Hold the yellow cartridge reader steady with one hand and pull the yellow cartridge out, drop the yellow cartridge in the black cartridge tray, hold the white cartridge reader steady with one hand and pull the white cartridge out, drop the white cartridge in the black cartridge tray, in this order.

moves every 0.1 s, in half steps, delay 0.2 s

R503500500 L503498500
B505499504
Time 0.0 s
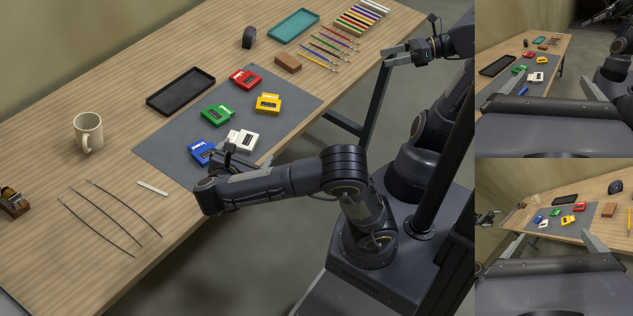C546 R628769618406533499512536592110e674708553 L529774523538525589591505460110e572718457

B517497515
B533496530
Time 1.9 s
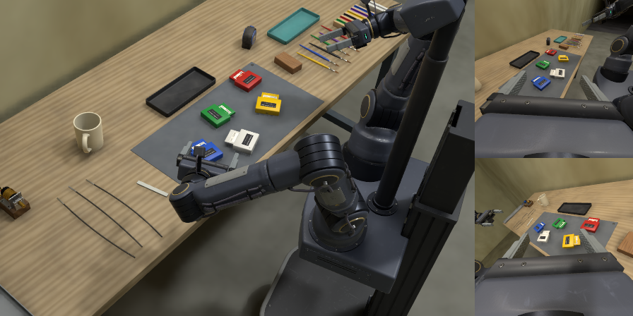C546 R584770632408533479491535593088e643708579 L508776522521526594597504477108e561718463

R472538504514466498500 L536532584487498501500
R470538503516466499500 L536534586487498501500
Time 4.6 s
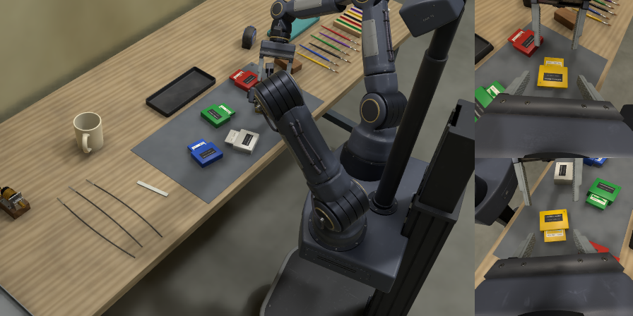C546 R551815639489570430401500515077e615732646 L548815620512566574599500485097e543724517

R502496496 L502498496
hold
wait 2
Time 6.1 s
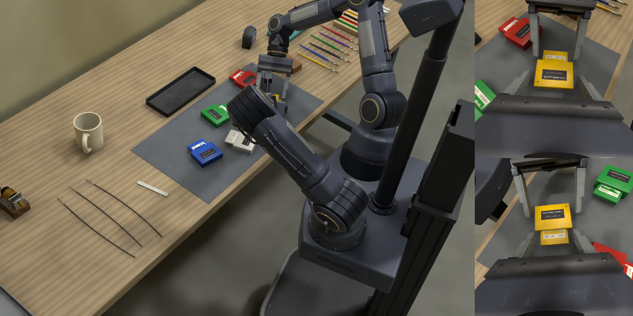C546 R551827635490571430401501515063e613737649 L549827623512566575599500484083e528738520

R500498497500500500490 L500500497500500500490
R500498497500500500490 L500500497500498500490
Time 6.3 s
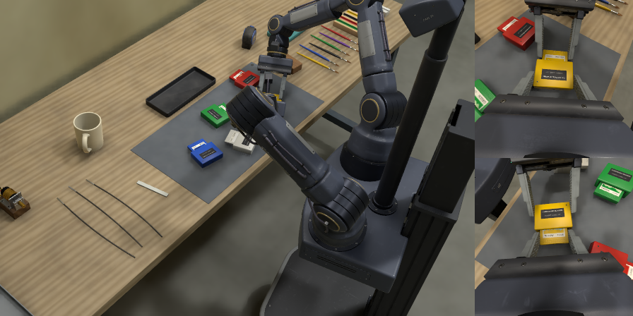C546 R551827635490571430401500515056e613737649 L549827623512565575599500484078e528738520

R500498497500500500490 L500500497500498500490
hold
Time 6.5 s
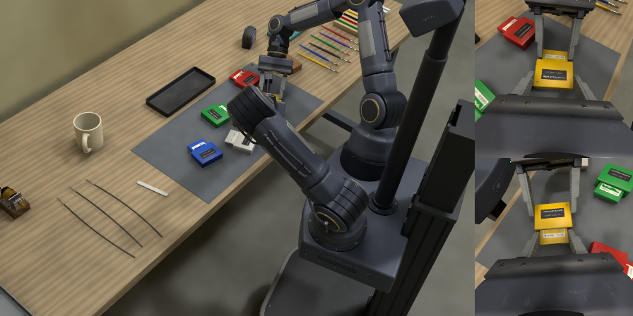C546 R551827635490571430401500515056e613737649 L549827623512565575599500484078e528738520

hold
hold
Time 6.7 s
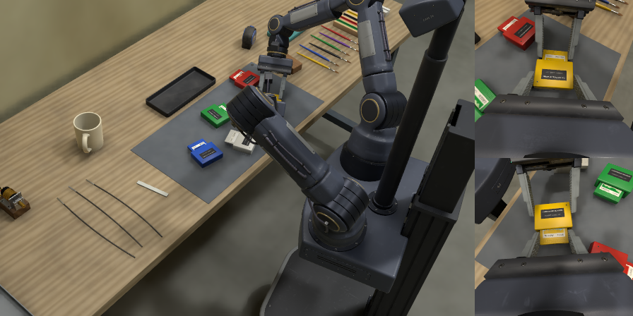C546 R551827635490571430401500515056e613737649 L549827623512565575599500485078e528739520

hold
R503498503
R502498511
R505498526
R508498539
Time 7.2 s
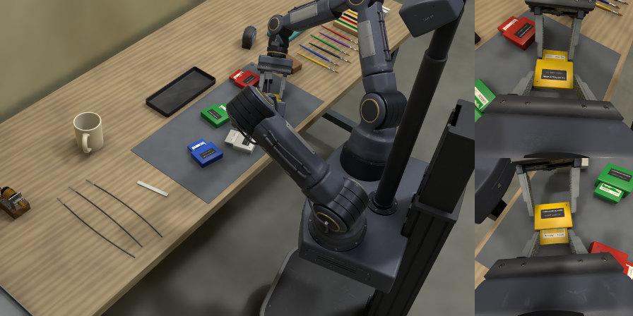C546 R551827635490570430401500515056e613737649 L549827623511565575599500485078e527739520

R509498549503502500500
R507498537
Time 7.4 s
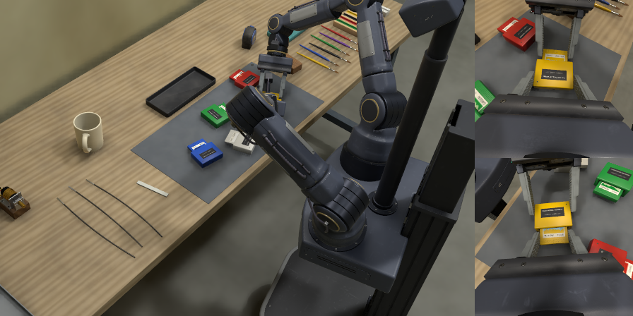C546 R551827639490570430401500515056e613738650 L549827623511565575599500485078e527739520

R505496523
R504490513
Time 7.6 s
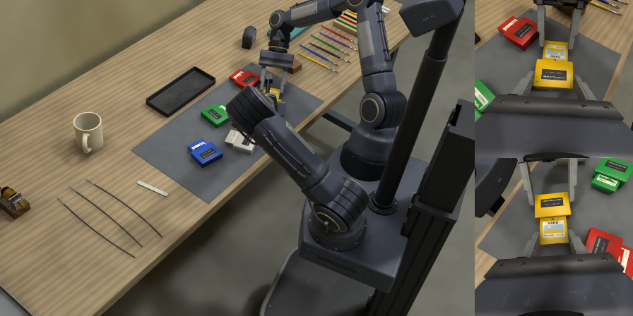C546 R552827643489571430401500515056e613739651 L549827623511565575599500485078e527739520

R501474504
R500460500 L500500497500500500519
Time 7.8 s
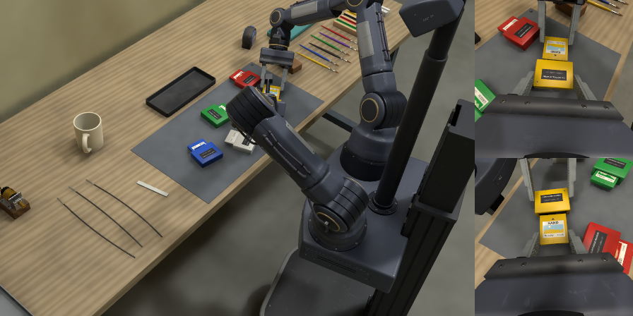C546 R553826645490571430401500515056e613739651 L549827623511565575599500485078e527739520

R500460497
R500470497
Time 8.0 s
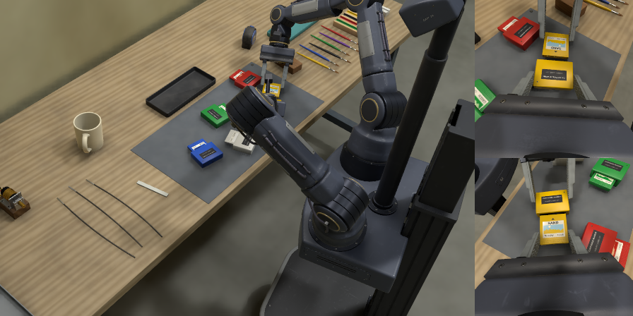C546 R553822645490571430401500515056e614738650 L549827623511565575599500485078e527739520

R501482499
hold
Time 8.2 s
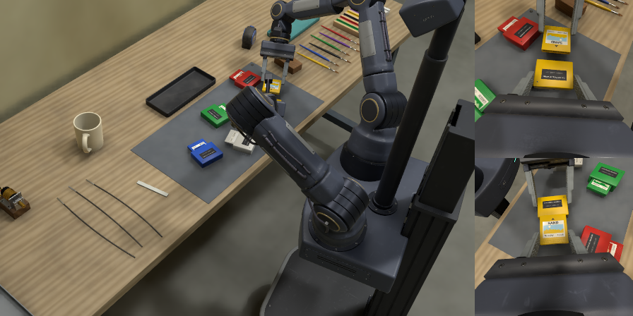C546 R552819645490571430401500515056e614736649 L549827623511565575599500485078e527739520

hold
hold
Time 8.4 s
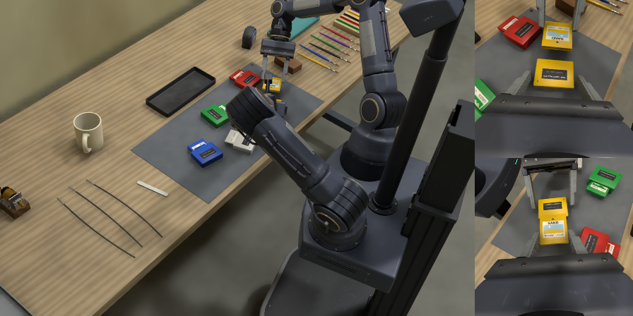C546 R552818646490571430401500515056e614736649 L549827623511565575599500485097e527739520

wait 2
R493498495 L500488494
R483498494500504500500 L500478492
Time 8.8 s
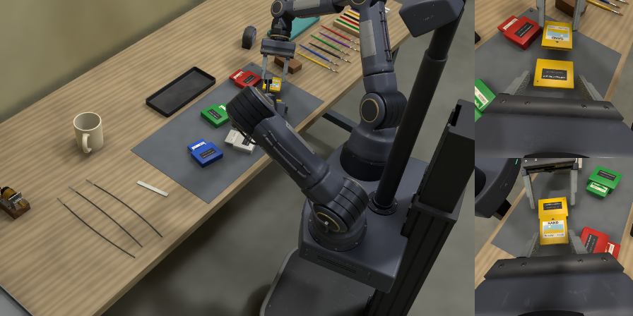C546 R553818646490571430401500515056e614736649 L549827623511565575599500485097e527739520

R459496488500508500500 L500464489
R434496485500512500500 L501454486
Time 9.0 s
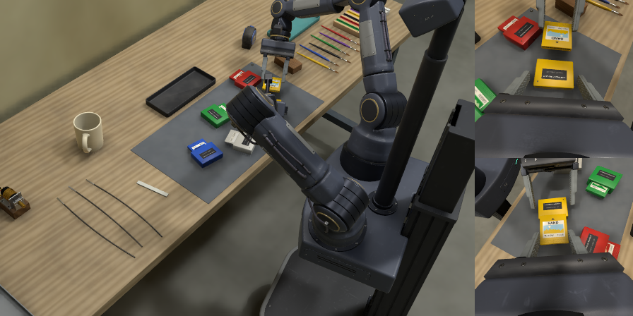C546 R551818645489571430401500515056e614736649 L549825622511565575599500485097e529736519

R412496481500516500500 L498458483500494500500
R402498479501520501500 L497474481499486499500
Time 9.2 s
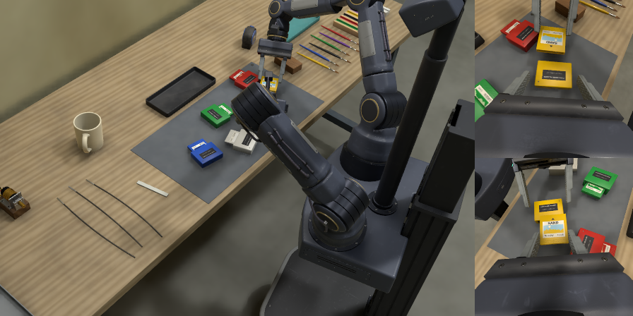C546 R546818644487571430402501519056e610738649 L549821621511565575599500485097e535730518

R395498477501522501500 L492486477499480499500
R391496476501522501500 L491492473499474499500
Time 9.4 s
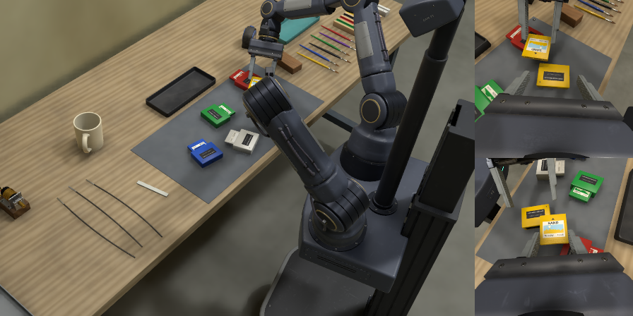C546 R536818643483571431403501525056e605740649 L548818620509565575599500488097e538727516

R391498476501522501500 L489496470499468501500
R392498477501522501500e445530493 L491494470499468501500
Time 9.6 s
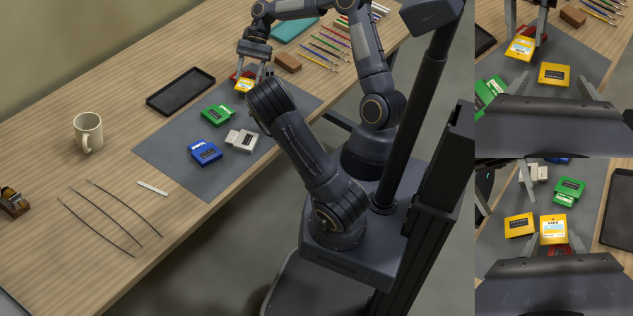C546 R525818640477571433405501533056e600742648 L547816617503566575600499496097e536728513

R396498479500520500500 L491494470499470499500
R393498479499520501500 L491494470499468499500
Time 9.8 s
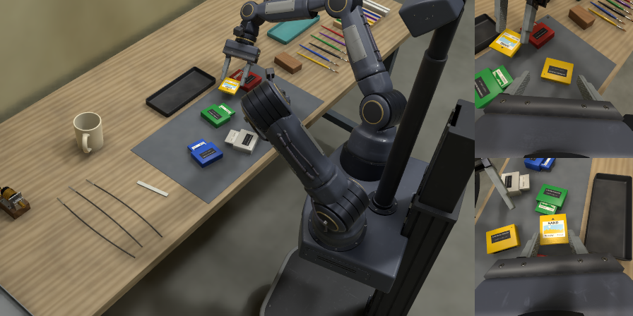C546 R513818638472571435408501540056e594745647 L546816614494566575600500508097e534728510

R393498479500522503500 L491496470500468500500
R393498479501522501500 L490496468500468500500
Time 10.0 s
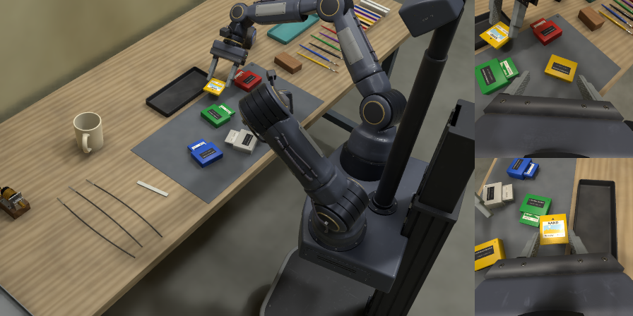C546 R502818636468571437411501546056e587749646 L545815611486567573598499519097e535728509

R402500479501520501500 L490496468499468499500
R416504482501518501500 L490496468497468500500
